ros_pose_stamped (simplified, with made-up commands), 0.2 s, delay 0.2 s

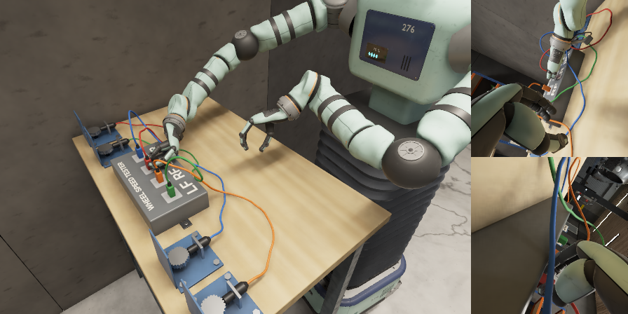R 704 -155 72, 93 21 -30, -20 98 5, 11, tips 9 30 103, 18 53 106, 6 54 106. L 453 -44 103, 37 12 -92, -88 35 -31, 30, tips 12 -18 104, 18 -61 105, 3 -61 106. Base. Camera 765 490 546, -34 -71 -61, -89 45 -3
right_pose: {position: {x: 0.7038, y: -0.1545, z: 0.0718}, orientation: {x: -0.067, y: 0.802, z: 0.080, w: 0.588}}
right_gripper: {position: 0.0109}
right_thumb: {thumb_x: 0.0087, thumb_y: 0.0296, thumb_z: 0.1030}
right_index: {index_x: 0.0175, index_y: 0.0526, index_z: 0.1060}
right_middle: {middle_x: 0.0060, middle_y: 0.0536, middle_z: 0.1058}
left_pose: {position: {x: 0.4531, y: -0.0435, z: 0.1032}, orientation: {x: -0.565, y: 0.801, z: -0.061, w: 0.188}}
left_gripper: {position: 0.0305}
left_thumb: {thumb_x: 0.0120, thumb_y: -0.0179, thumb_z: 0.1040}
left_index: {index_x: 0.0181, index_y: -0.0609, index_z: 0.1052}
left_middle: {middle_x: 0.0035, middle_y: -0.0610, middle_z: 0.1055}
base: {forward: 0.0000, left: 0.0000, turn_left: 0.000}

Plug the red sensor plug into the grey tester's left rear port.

right_pose: {position: {x: 0.7049, y: -0.1558, z: 0.0693}, orientation: {x: -0.069, y: 0.805, z: 0.070, w: 0.585}}
right_gripper: {position: 0.0000}
right_thumb: {thumb_x: 0.0113, thumb_y: 0.0406, thumb_z: 0.0979}
right_index: {index_x: 0.0170, index_y: 0.0431, index_z: 0.1025}
right_middle: {middle_x: 0.0051, middle_y: 0.0481, middle_z: 0.1037}
left_pose: {position: {x: 0.4559, y: -0.0449, z: 0.1019}, orientation: {x: -0.565, y: 0.801, z: -0.060, w: 0.187}}
left_gripper: {position: 0.0307}
left_thumb: {thumb_x: 0.0122, thumb_y: -0.0178, thumb_z: 0.1040}
left_index: {index_x: 0.0177, index_y: -0.0610, index_z: 0.1051}
left_middle: {middle_x: 0.0027, middle_y: -0.0611, middle_z: 0.1056}
